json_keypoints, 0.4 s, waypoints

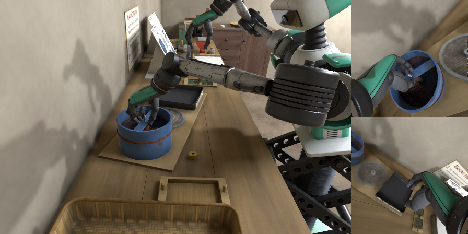R 475 -148 266, 0 0 -100, 100 0 0, 37, tips 15 21 124, 24 73 125, 6 72 125, -10 40 67, -21 39 60. L 601 206 100, 1 0 -100, -100 10 -1, 19, tips 15 -31 124, 23 -65 125, 6 -65 124, -10 -40 63, -21 -39 57. Base. Camera 391 866 486, 15 -87 -48, -98 -18 2
{"right": {"points": [474.7, -148.2, 385.7, 446.3, -148.1, 265.7, 503.0, -148.2, 265.7], "thumb": [15.0, 20.7, 124.2], "index": [23.6, 72.5, 125.0], "middle": [5.9, 72.4, 124.8], "ring": [-10.1, 40.4, 66.6], "little": [-21.4, 39.2, 60.1]}, "left": {"points": [599.7, 205.6, 220.2, 581.3, 207.7, 100.1, 620.2, 203.8, 100.4], "thumb": [15.3, -30.5, 123.6], "index": [23.2, -64.6, 124.7], "middle": [6.0, -64.6, 124.5], "ring": [-9.8, -39.9, 63.3], "little": [-20.8, -38.8, 57.3]}, "base": [0.0, 0.0, 0.000]}

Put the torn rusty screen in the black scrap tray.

{"right": {"points": [499.2, -78.5, 365.0, 470.1, -79.4, 245.1, 527.3, -77.7, 244.9], "thumb": [15.2, 20.4, 124.2], "index": [23.6, 72.8, 125.1], "middle": [5.9, 72.5, 124.9], "little": [-20.8, 38.8, 59.5]}, "left": {"points": [599.2, 205.5, 251.4, 588.5, 206.8, 131.3, 612.4, 204.4, 131.5], "thumb": [17.3, -48.8, 117.9], "index": [22.5, -54.5, 121.8], "middle": [5.4, -54.6, 121.5], "ring": [-9.8, -39.9, 58.6], "little": [-20.7, -39.6, 53.7]}}
